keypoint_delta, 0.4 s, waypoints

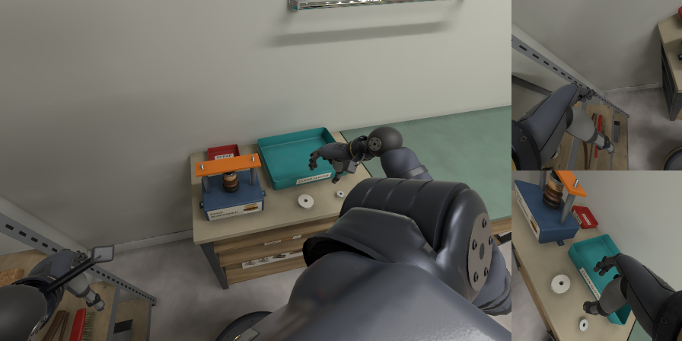R 220 545 445, 1 100 0, -68 0 74, 64, tips 15 7 125, 24 87 125, 6 86 125, -10 40 66, -22 40 59. L -340 485 112, 0 100 0, 68 0 -73, 96, tips 15 12 123, 21 -106 124, 4 -106 125, -13 -107 122, -28 -104 102. Base. Head -43 50. Camera 686, 0 77 64, 100 0 0

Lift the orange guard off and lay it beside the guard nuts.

R369427495481501481517501516t500500500i500499500m500500500r500500500l500500500 L500500500 B500500500
